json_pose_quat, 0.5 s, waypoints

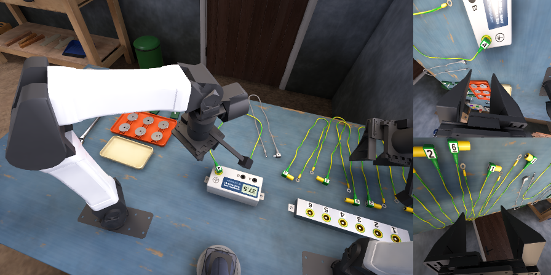R 332 -338 113, 46 29 -84, -19 95 23, 75. L 251 86 119, 29 18 -94, -83 54 -15, 43. Camera -69 17 607, 60 13 -79, 23 -97 1
{"right": {"position": [0.332, -0.338, 0.113], "rotation": [0.247, -0.065, 0.957, 0.136], "gripper": 0.075}, "left": {"position": [0.251, 0.086, 0.119], "rotation": [0.171, -0.480, 0.861, 0.008], "gripper": 0.043}}

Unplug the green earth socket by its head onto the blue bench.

{"left": {"position": [0.220, 0.028, 0.101], "rotation": [0.242, -0.303, 0.920, 0.055]}}
